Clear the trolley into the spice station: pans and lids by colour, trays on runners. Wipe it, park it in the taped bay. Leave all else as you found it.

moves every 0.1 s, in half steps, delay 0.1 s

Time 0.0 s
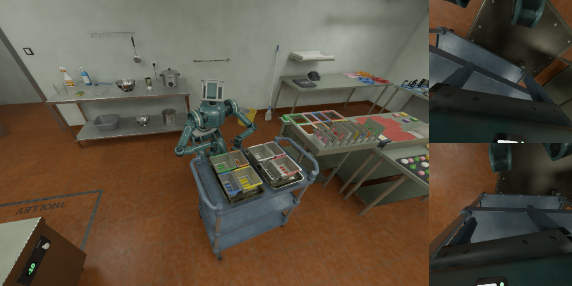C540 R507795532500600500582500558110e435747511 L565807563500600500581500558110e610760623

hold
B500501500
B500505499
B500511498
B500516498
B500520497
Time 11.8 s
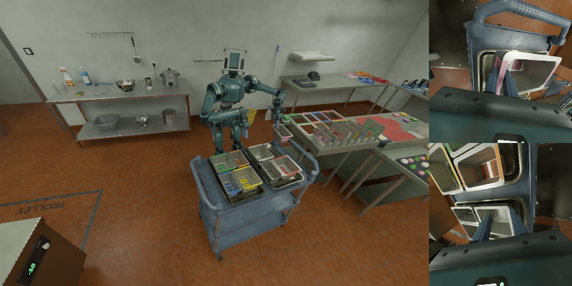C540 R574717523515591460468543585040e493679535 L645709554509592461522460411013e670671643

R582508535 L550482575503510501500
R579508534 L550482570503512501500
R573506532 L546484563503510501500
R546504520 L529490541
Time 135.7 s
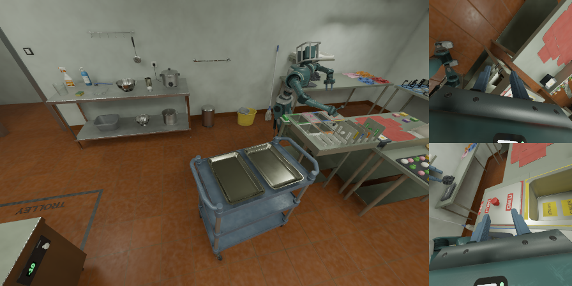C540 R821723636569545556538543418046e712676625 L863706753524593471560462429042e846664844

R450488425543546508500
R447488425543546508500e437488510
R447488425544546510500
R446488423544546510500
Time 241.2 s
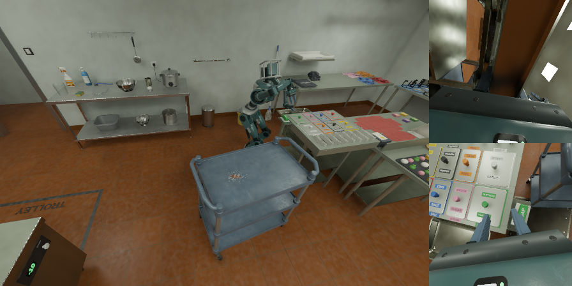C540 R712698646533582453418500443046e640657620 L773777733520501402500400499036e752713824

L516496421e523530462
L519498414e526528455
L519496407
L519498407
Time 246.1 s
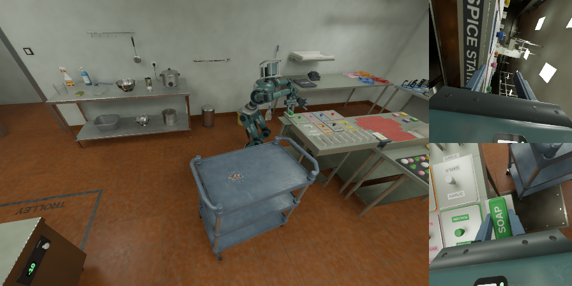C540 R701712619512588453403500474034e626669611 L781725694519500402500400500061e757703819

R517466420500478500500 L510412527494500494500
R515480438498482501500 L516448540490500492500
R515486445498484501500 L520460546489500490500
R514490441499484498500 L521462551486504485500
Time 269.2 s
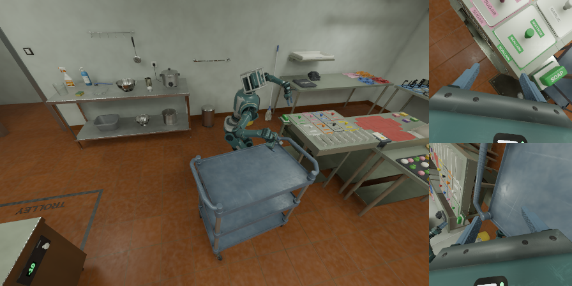C540 R622710487560575527460558429088e553705528 L722717676539587470440500420088e659671755

R434522397448516519500 L550498389
R437522405449516524500 L548500390
R438518411450514525500e485494510 L546498394
R455514434462510522500 L534498421
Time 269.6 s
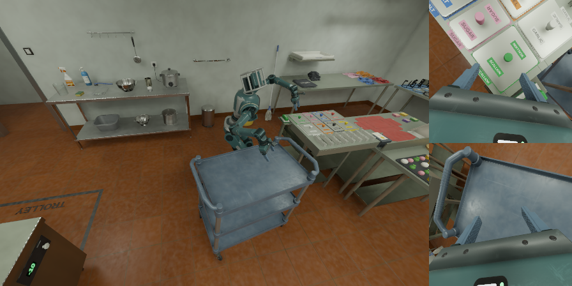C540 R604715463548586483443516419088e547701532 L733717648539587470440499420088e673670725

R480508465482504512500 L517500460
L508498490501500497500
R502500499497500499500 L504498500
hold
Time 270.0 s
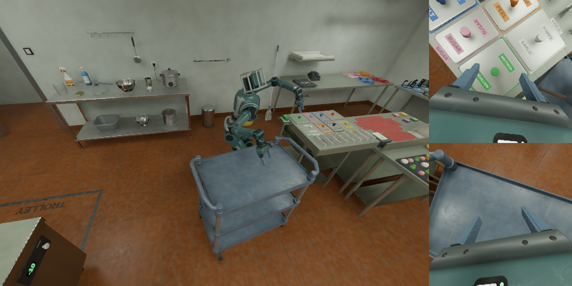C540 R599717456540587471440500420088e546701532 L737717640540587470440500420088e675671719

R500500500
hold
hold
hold
B500499497
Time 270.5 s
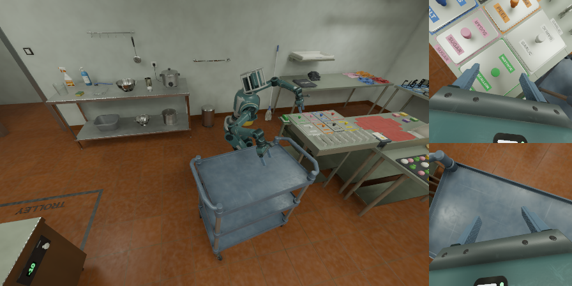C540 R599717456540586470440500420088e546701533 L737717640540587470440500420088e675671719

B499495487
B498489474
B497484460
B496480449
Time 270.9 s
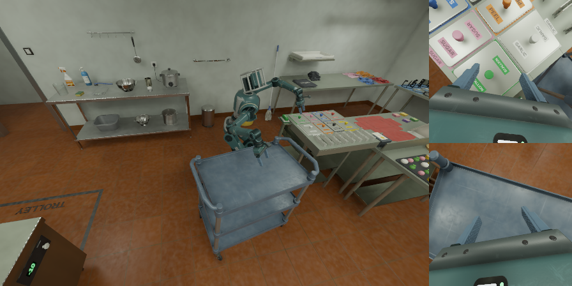C540 R591717453539586468437500422088e540701532 L736717632539587468437500423088e676671714

B495476440
B494474434
B493472429
B493472428
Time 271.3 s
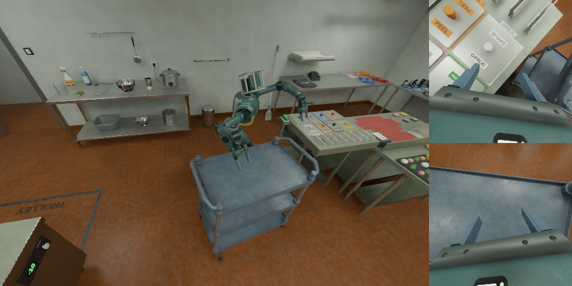C540 R550717446533587462424500435088e515701532 L725717595532587462424500435088e682671686

B493472428
B494474433
B495477441
B496481450
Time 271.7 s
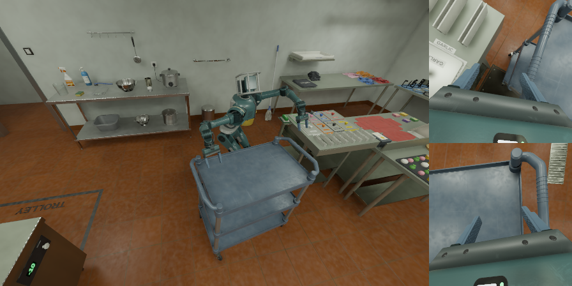C540 R500717446524586456412500453088e485701538 L704717554524587456411500453088e681671652

L501500502 B496484460
B498489473
B499495486
hold
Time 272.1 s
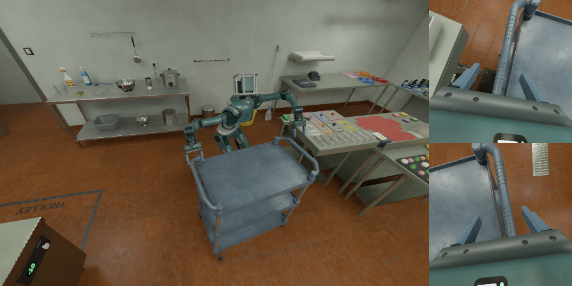C540 R470717452518586453406501465088e468701546 L686717532518587453406501465088e677671632

hold
hold
hold
hold
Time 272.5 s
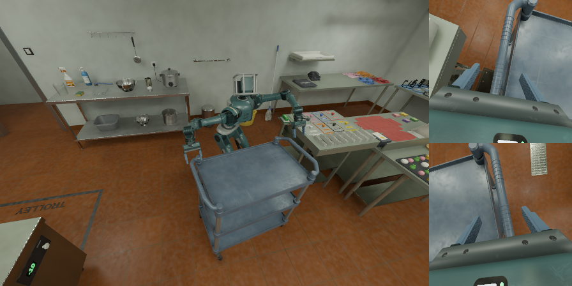C540 R471717452518586453406500465088e468701546 L687717532517587453406500466088e677671633

hold
R495538503 L501538497
R490578507500502500500 L500576493500502500500
R487592506 L500592493
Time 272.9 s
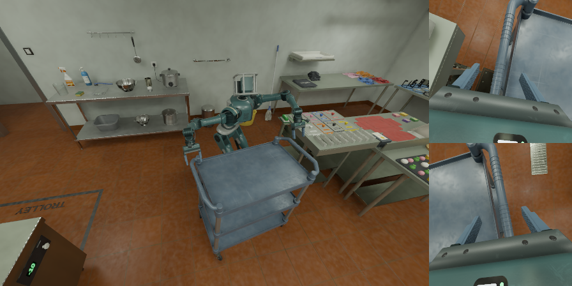C540 R469726453517587453406500466088e467704549 L687725531517587453406500466088e679675632

R490584507500502500500e494532520 L500586493500502500500
R493570507e496528517 L500572496
R495558503500502500500e498518511 L499556498
R497546502e499514506 L500542500
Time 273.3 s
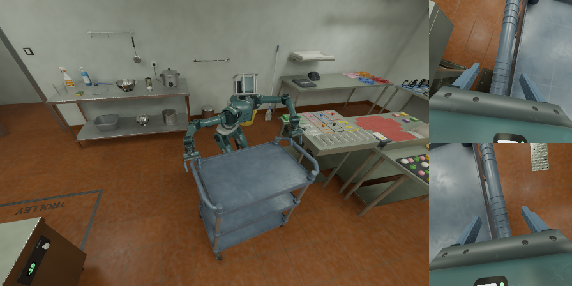C540 R468740454517587453406500467088e466709552 L687740530517587453406500467088e680680630

R500534500e500512504 L500534500
R500518500 L500518500
hold
L500500500
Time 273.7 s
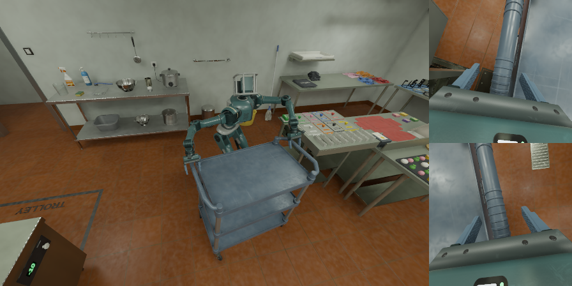C540 R468747454516587453406500467088e466711554 L687746530517587453406500467088e680684629

R500500500500500500460 L500500500500500500460
R500500500500500500460 L500500500500500500460
R500500500500500500460 L500500500500500500460
R500500500500500500460 L500500500500500500460
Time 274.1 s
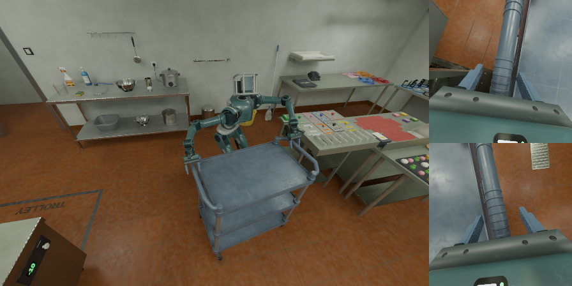C540 R468747454516587453406500467073e466711554 L687746530517587453406500467070e680684629

R500500500500500500460 L500500500500500500460
R500500500500500500460 L500500500500500500460
R500500500500500500460 L500500500500500500460
R500500500500500500460 L500500500500500500462
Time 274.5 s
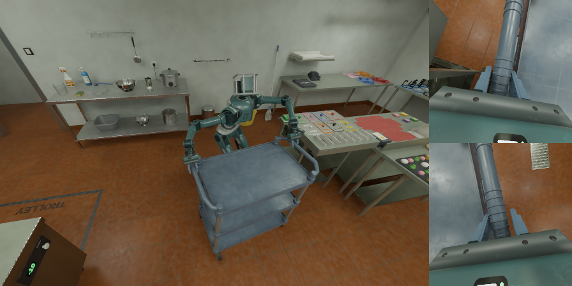C540 R468747454516587453406500467038e466711554 L687746530517587453406500467034e680684629

R496500498500500500466 L503500501500500500500
hold
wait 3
B497499500
B494497500
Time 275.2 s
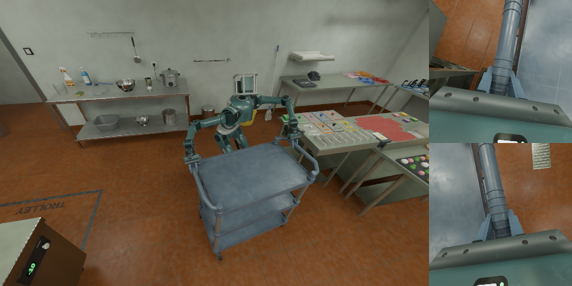C540 R468747454517587453406500466031e466711554 L686746530517587453406500467031e680684629

B491494500
L497500502 B489492500
R484500501 B486491500
B483490500
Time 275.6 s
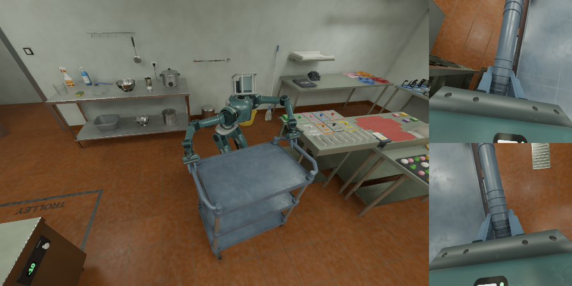C540 R465747454517587453406500466031e462711554 L683746530517587453406500466031e676684630

B479488500
B477486500
B475484500
B472482501
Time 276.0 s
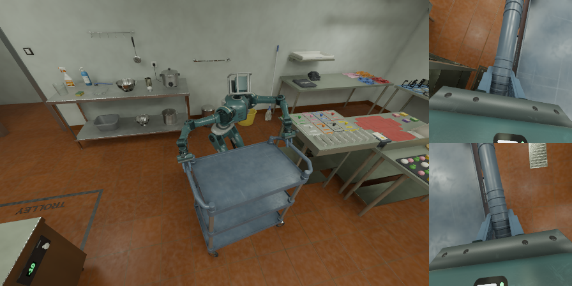C540 R453747457517587453406500466031e448711556 L671746532517587453406500466031e662684631

B469481501
B467480501
B465478500
B462476500
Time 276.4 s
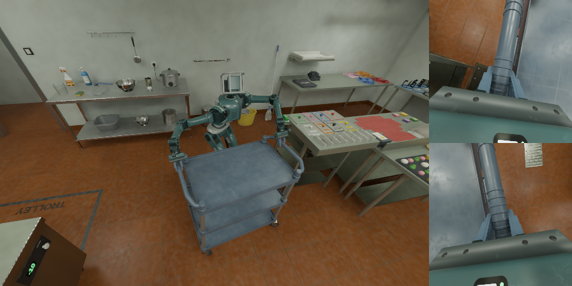C540 R439747459517587453406500466031e436711558 L657746534517586453406500466031e650684633

B460475501
B458474501
B456473500
B453471500
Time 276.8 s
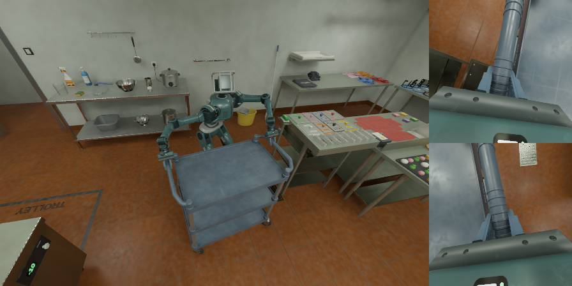C540 R418747461517587453406500466031e415711561 L636746537517586453406500466031e629684636

B452470501
B450468501
B448467500
B447467500
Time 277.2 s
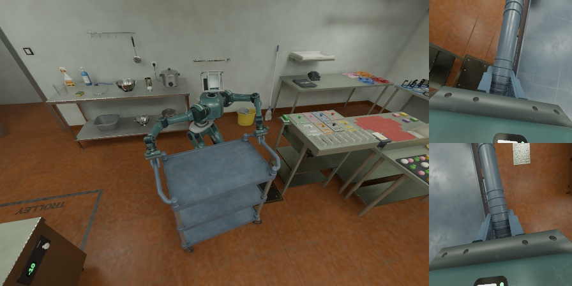C540 R393747465518587454406500466031e390711564 L611746540517586453406500466031e604684640

B445466500
B443465501
B441464501
B442464500
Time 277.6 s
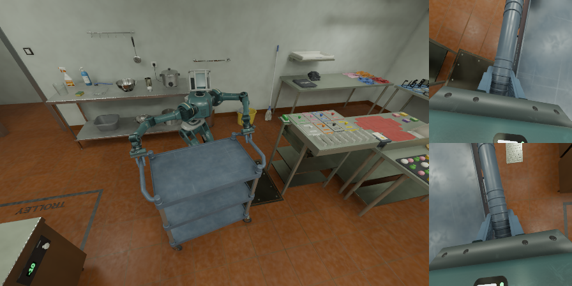C540 R361747468518587454406500465031e354711568 L579746545517586453406500466031e568684645

B440462500
B440462501
B438462501
B438462500
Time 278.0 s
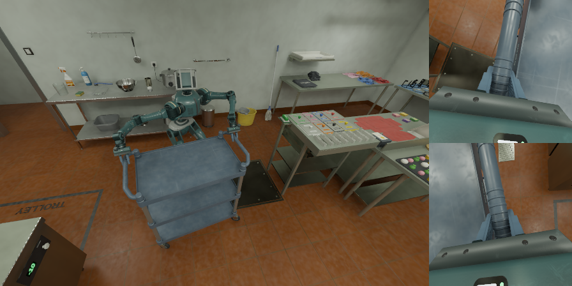C540 R334747472518587454406500465031e330711571 L551746549517587453406500465031e544683648

B438462500
B438461500
B438461501
B437460501
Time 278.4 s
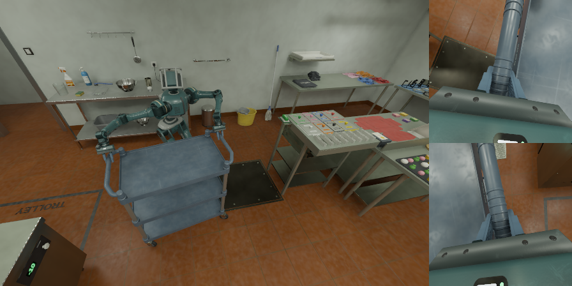C540 R302747476518587454406500465031e298711575 L519746554517587453406500465031e511683653

B436460501
B436461500
B436461500
B438461500
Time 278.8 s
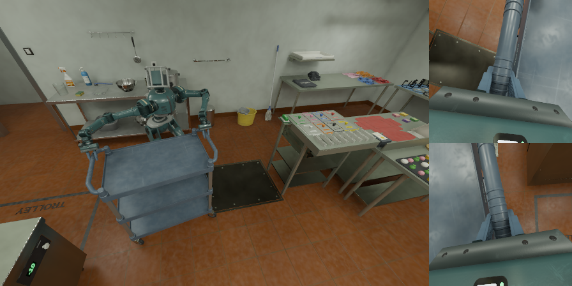C540 R265747481518587454407500464031e257711580 L481746559518587453406500465031e470683658

B438461501
B439462501
B439462501
B440463501
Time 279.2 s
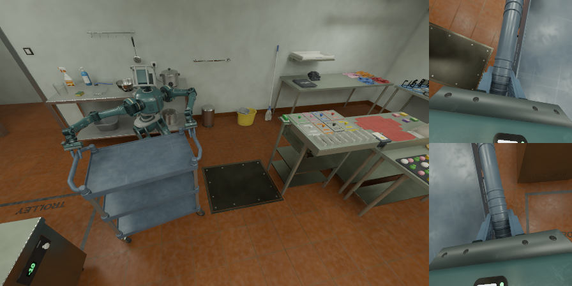C540 R233747485518587454407500464031e225711584 L450746563518587453406500465031e438683663

B442464500
B444465500
B444465501
B446466501
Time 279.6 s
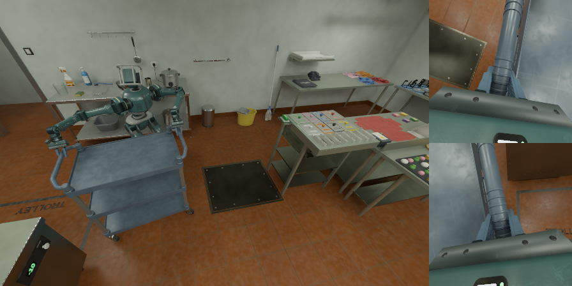C540 R206747488518587454407500464031e202711587 L423746567518587453406500465031e415683666

B448467500
B449468500
B451470501
B453471501
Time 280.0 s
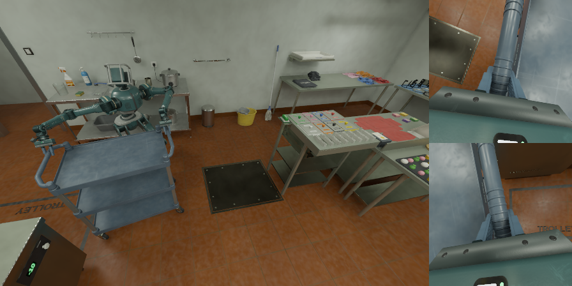C540 R178747491518587454407500464031e174711590 L395746570518587453406500465031e387683669

B455472501
B457473500
B458474500
B462476500
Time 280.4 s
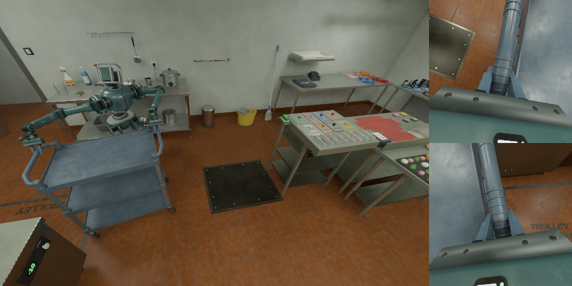C540 R155747494518587454407500464031e150711593 L372746573518587453407500465031e363684672

B464478501
B466479501
B469480500
B472482500
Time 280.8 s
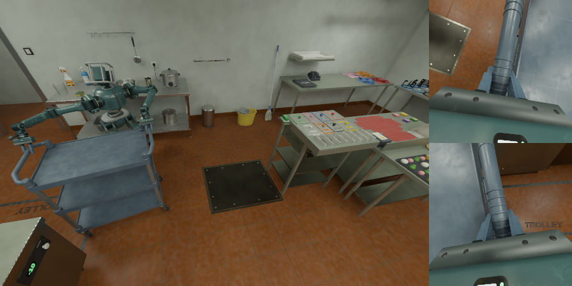C540 R136747497518587454407500464031e131711595 L352746576518587453407500464031e344684675

B473484500
B476485500
B479487500
B482489500
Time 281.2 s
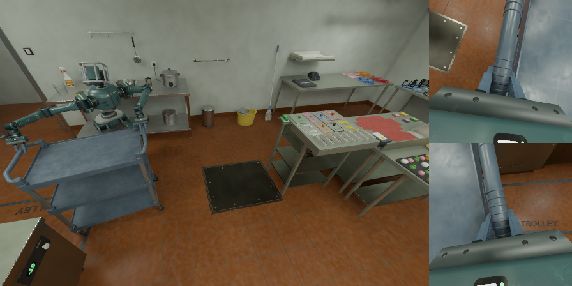C540 R122747498518587454407500464031e117711597 L338746578518587453407500464031e330683676

B485491500
B488492500
B490494500
B493496500
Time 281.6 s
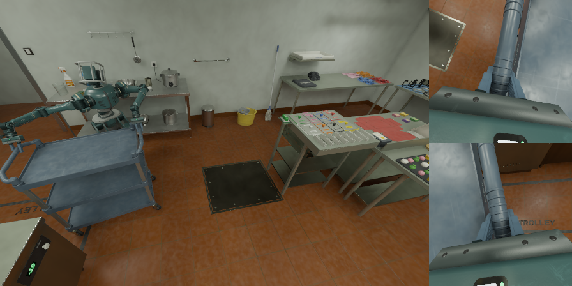C540 R114747499518587454407500464031e109711598 L330746579518587453407500464031e322683677

B496497500
hold
hold
R500502500500500500500 L500500500500500500500
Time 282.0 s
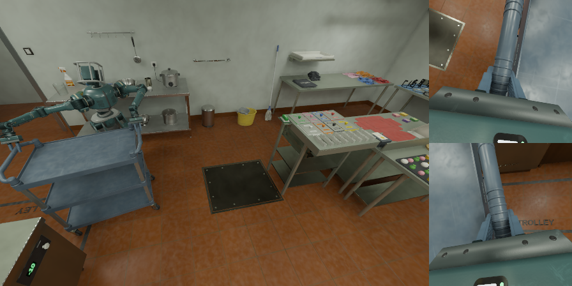C540 R111747499518587454407500464031e106711598 L327746579518587453407500464031e319683678

B499499500
B499498500
R499502498 L499500498 B498496500
B497493499
